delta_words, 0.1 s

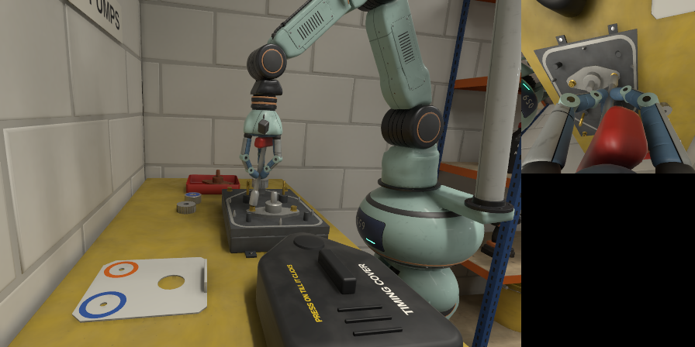R 6 143 692, 0 100 0, -87 0 49, 5, tips 0 -8 145, 11 6 145, -11 3 145. Base. Camera 1161, 1 21 98, 100 -5 0

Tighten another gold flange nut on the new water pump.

R left 1 away 8 ccw 28 close 1t501507496i475488482m524501487 B500500500
